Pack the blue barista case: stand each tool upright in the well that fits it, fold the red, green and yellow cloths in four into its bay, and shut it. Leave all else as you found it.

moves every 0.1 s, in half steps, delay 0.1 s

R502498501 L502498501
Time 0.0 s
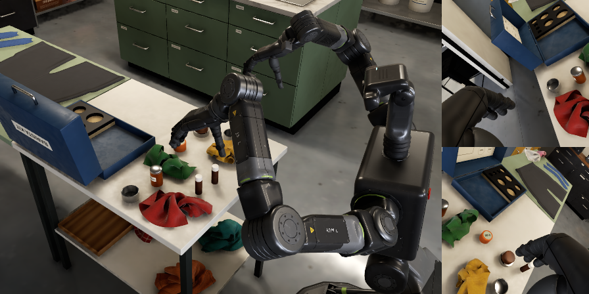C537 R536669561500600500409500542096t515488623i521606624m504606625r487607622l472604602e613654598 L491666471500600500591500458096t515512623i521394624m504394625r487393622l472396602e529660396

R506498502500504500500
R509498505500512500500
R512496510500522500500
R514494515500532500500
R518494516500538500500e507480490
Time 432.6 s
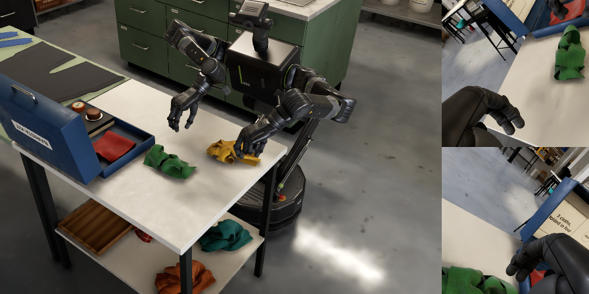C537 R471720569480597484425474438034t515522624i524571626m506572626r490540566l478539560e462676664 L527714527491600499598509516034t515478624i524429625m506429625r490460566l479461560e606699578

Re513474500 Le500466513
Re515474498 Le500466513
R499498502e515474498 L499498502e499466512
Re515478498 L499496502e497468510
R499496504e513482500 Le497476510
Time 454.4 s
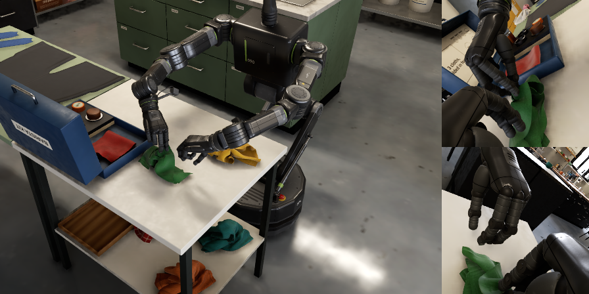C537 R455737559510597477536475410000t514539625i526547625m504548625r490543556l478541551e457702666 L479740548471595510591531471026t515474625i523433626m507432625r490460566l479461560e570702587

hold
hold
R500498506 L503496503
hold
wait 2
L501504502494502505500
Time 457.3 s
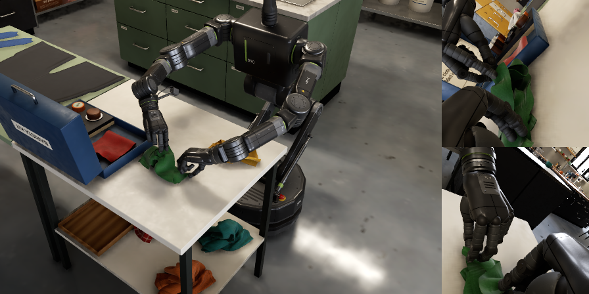C537 R455737559510597477536475410000t514539625i526547625m504548625r490543556l478541551e456702666 L477753546461592496585534459012t515467624i524441626m507439625r490460566l479461560e571712588

Lt500496500i500506500m500505500
Lt500496500m500505500
L501498502t500496500i500505499m500505500
Lt500496500i500506499m500506500
L503498503t500495500m500506500
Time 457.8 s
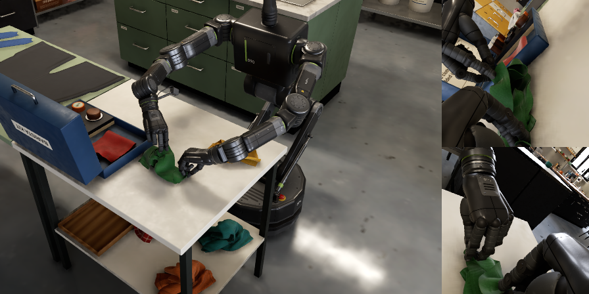C537 R455737559510597477536475410000t514539625i526547625m504548625r490543556l478541551e456702666 L476754546461592496585535459000t515461624i524449626m507447626r490460566l479461560e570712588

Lt501494500m500506499
Lt501490497i498504499m499506497r500500499l500500499
Lt502482493i497508497m498510494r500500497l500500497
Lt503475489i496512495m498513492l501500497
Li496511495r500500497
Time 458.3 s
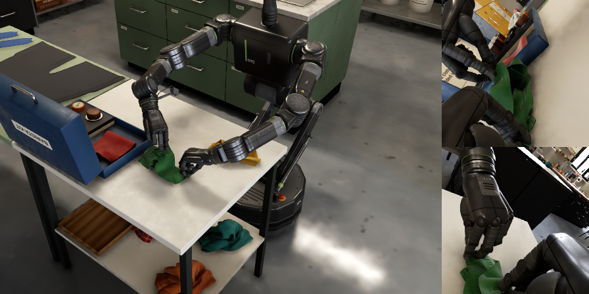C537 R455737559510597477536475410000t514539625i526547625m504548625r490543556l478541551e456702666 L476754546460592496584535459000t514460625i524451625m506449627r490460565l479461558e570712588

Lt503483494i496507497m500509496r500500497l501499498
Lt502490497i497503499m500506498l501500498
Lm500506497r500500497l500500498
Ll500500498
L501492504i498505498r500499497l500500498
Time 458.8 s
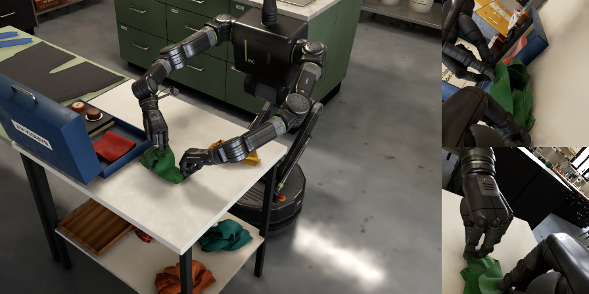C537 R455737559510597477536475410000t514539625i526547625m504548625r490543556l478541551e456702666 L476754546461592496584535459000t514457624i524452625m506450626r490460560l479461554e570712588

L503488505l500499498
L505480504r500499498l500499498
L510476503
L509474505r499499499l500499499
L509476505r499499499
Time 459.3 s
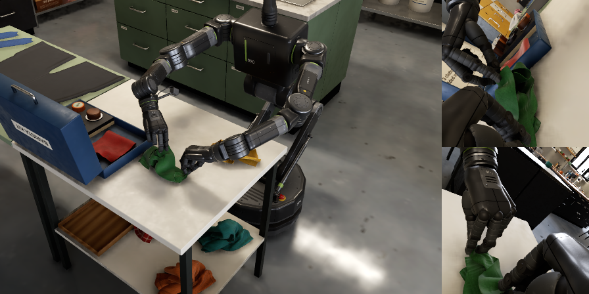C537 R455737559510597477536475410000t514539625i526547625m504548625r490543556l478541551e456702666 L478750546460592496584535459000t514457624i524452625m506450626r490459557l479459552e572711587

L507474504e507484496
L507474504r500499499
L505478504
L505486504
L503490505
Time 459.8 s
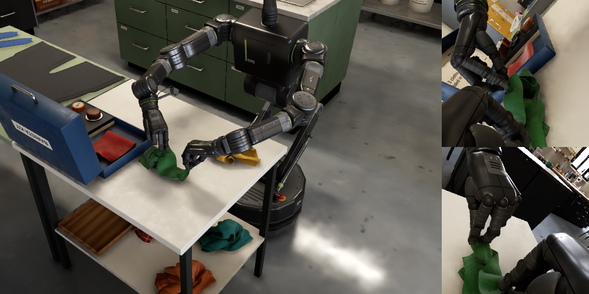C537 R455737559510597477536475410000t514539625i526547625m504548625r490543556l478541551e456702666 L479745547461592496585535459000t514457624i524452625m506450626r490457556l478459551e576708586

hold
hold
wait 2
R499488504 L501488511
R498478506 L503476520499498498500
R495464509501500502500 L506460529497498497500
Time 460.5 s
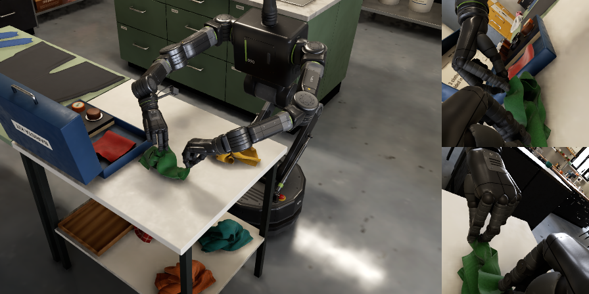C537 R455736559510597477536475410000t514539625i526547625m504548625r490543556l478541551e456702666 L479743548461592496585534459000t514457624i524452625m506450626r490457556l478459551e577708586

R493458510 L508448536497498497500
R493452510502500501500 L509444540497498497500
R493454510 L507444540497496497500e529466492
R493454510502500501500 L507446540497498497500e525464493
R493454510 L505446539497498497500e522464496
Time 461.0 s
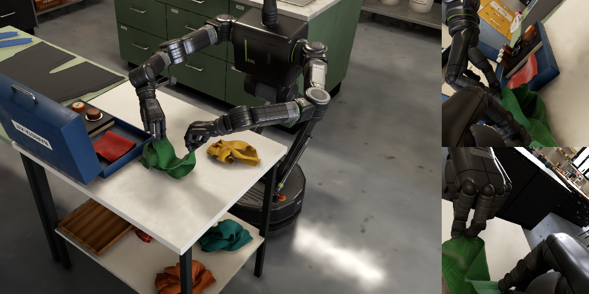C537 R453725560509597479536477410000t514539625i526547625m504548625r490543556l478541551e456696666 L481731556463593492587531461000t514457624i524452625m506450626r490457556l478459551e586701583

R493454510504500501500 L507446540497498497500
R493452510 L505444539497498497500
R499454512502498501500 L506448543497498497500
R502458515 L503452547497498497500
R503458518502498499500 L500454550
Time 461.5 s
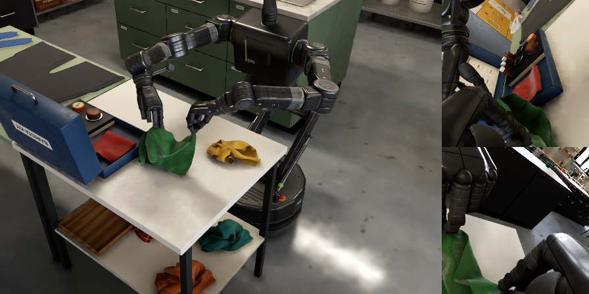C537 R451714562508598481537479410000t514539625i526548625m504548625r490543556l478541551e458689664 L483718566466593489588527461000t514457624i524452625m506450626r490457556l478459551e592692582

R503458520 L500454550496498499500
R505458518502498499500 L500454550
R503458518502498499500 L500452550499498498500e503462505
R504458516 L500454550499498498500
R506458516502498499500 L500454552497498497500
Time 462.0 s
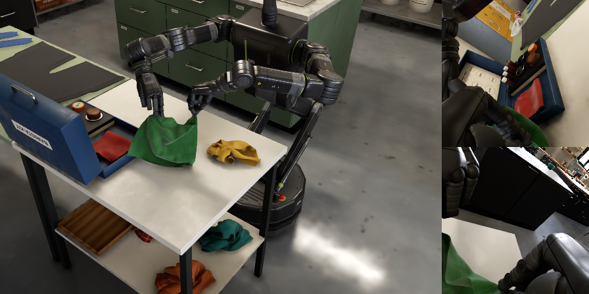C537 R452704566510598483538481410000t514539625i526547625m504548625r490543556l478541551e458683665 L483707578468594486589525463000t514457624i524452625m506450626r490457556l478459551e594684583

R503458518502498499500 L500456552
R505458518 L500454550497498497500
R505458518501498498500 L501454548
R505458518502498499500 L500454550497498497500
R507460521502498499500 L501456552e493462510
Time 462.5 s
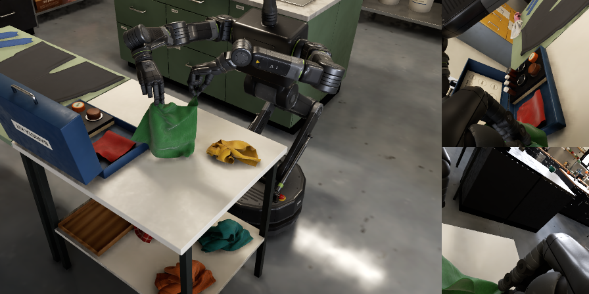C537 R452694569512598485539482410000t514539625i526547625m504548625r490543556l478541551e460677665 L483696590470594483590522464000t514457624i524452625m506450626r490457556l478459551e593675584

R508464521502496499500 L506460552
R511472528 L511468555498498499500
R518482530501496496500e458510529 L516478559496498499500
R517488536e449516539 L518482561e509472513
R519486537501496496500e464508531 L520484562497500497500e511470514
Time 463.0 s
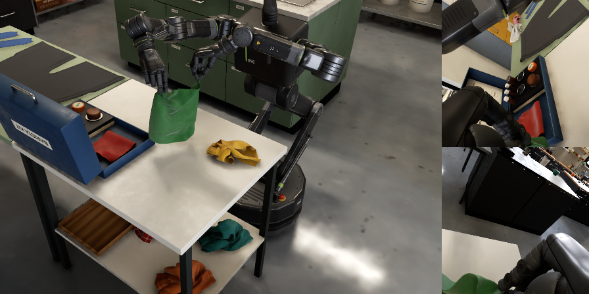C537 R455687575513598487542483411000t514539625i526547625m504548625r490543556l478541551e457674669 L485688604471594480591520464000t514457624i524452625m506450626r490457556l478459551e593667587

R523480536501496496500 L521476562t502489496
R521490535503496497500 L523486563497498497500t502490497
R520486533501496496500 L520482560
R518486530501496496500 L521484558498498499500
R517488528 L517486549
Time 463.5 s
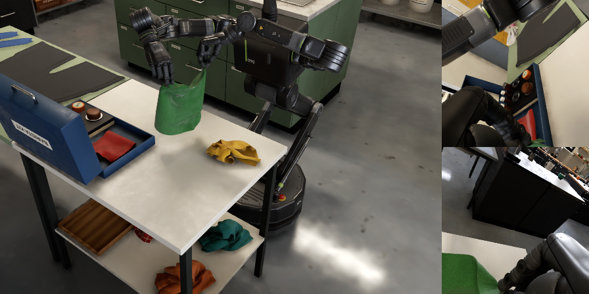C537 R460684583516598488544482412000t514539625i526547625m504549625r490543556l478541551e449676676 L490684619473594478592518465000t514457624i524451625m506450626r490457556l478459551e595659590

R513490520 L512488537498500499500
R507494510501498498500 L507492521
hold
L502498501
R501498502
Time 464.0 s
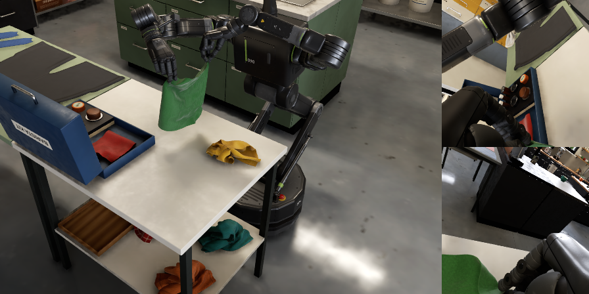C537 R462682586518598489545482412000t514539625i526547625m504549625r490543556l478541551e446676679 L492682625473594477592518465000t514456625i524451625m506450626r490457556l478459551e595656592

hold
hold
hold
hold
hold
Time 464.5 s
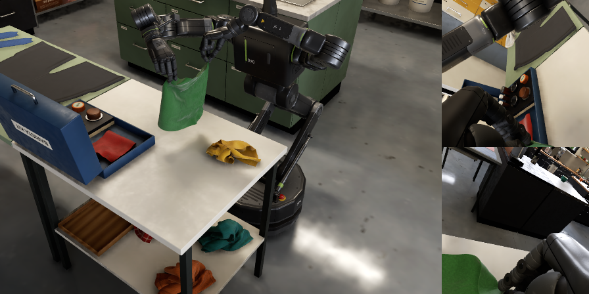C537 R462682586518598489545482412000t514539625i526547625m504549625r490543556l478541551e446676679 L492682625473594477592518465000t514456625i524451625m506450626r490457556l478459551e595656592

hold
hold
hold
hold
hold
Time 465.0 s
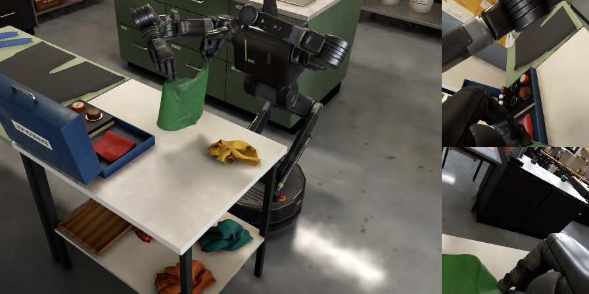C537 R462682586518598489545482412000t514539625i526547625m504549625r490543556l478541551e446676679 L492682625473594477592518465000t514456625i524451625m506450626r490457556l478459551e595656592

hold
hold
hold
hold
hold
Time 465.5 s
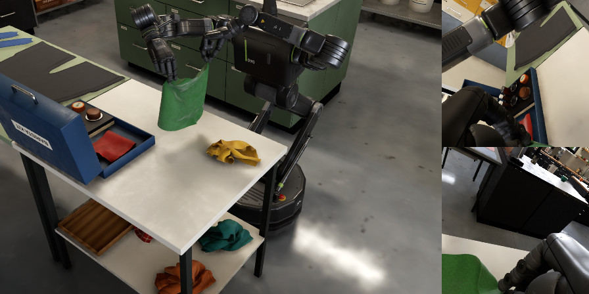C537 R462682586518598489545482412000t514539625i526547625m504549625r490543556l478541551e446676679 L492682625473594477592518465000t514456625i524451625m506450626r490457556l478459551e595656592

hold
hold
hold
B499497500
B496488500
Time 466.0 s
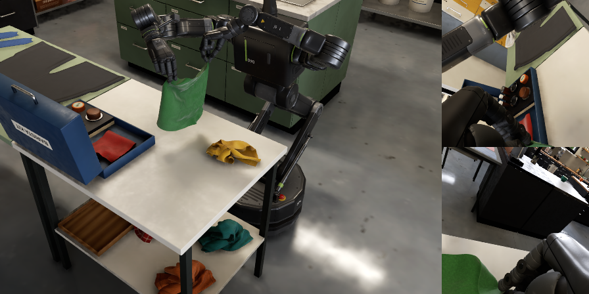C537 R462682586518598489545482412000t514539625i526547625m504549625r490543556l478541551e446676679 L492682625473594477592518465000t514456625i524451625m506450626r490457556l478459551e595656592

B492473500
B488458500
B485448500
B484447500
B486453499
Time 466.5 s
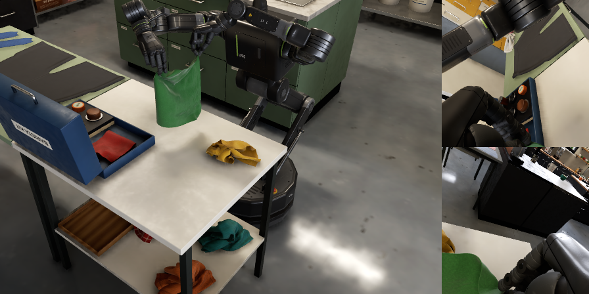C537 R450682602518598489545482412000t514539625i526547625m504549625r490543556l478541551e436676692 L480682641473594477592517465000t514456625i524451625m506450626r490457556l478459551e585655605

B490466500
R514500489501500502500 B495482500
R512500489
hold
hold
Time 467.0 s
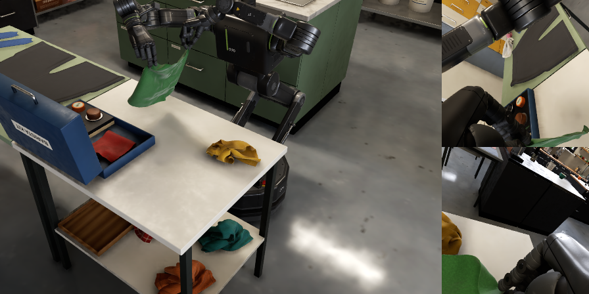C537 R442683611518598490545483412000t514539625i526547625m504549625r490543556l478541551e427676704 L473682650473594477592518465000t514456625i524451625m506450626r490457556l478459551e576656617

hold
hold
hold
hold
hold
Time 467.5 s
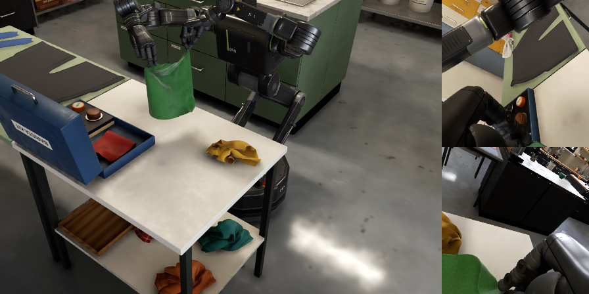C537 R442682612518598489545482412000t514539625i526547625m504549625r490543556l478541551e427676704 L472682650473594477592518465000t514456625i524451625m506450626r490457556l478459551e576656617

hold
hold
hold
hold
hold
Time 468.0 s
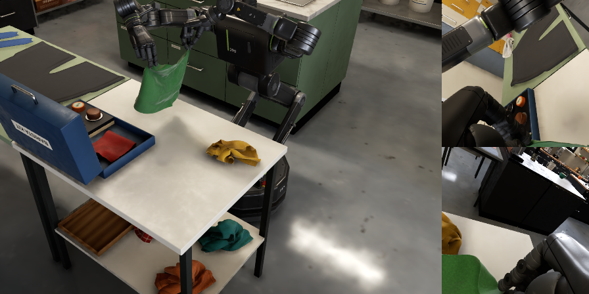C537 R442682611518598490545483412000t514539625i526547625m504549625r490543556l478541551e427676704 L473682650473594477592518465000t514456625i524451625m506450626r490457556l478459551e576656617

hold
R501500517503494497500 L513498500502502499500
R501502534504488493500 L523498498505506497500
R499504554508482488500 L539498495507510496500
R499504566511476484500 L550500494509514496500
